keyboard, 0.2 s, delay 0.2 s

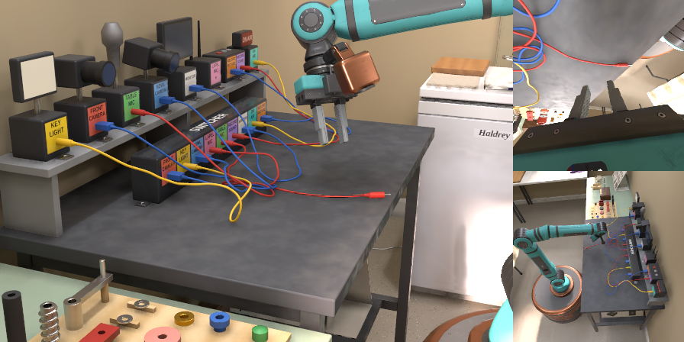R 150 351 1242, 15 89 -43, 94 1 35, 32. Camera 463, 0 32 95, 100 -1 0

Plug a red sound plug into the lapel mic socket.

> d19 f6 s9 q13
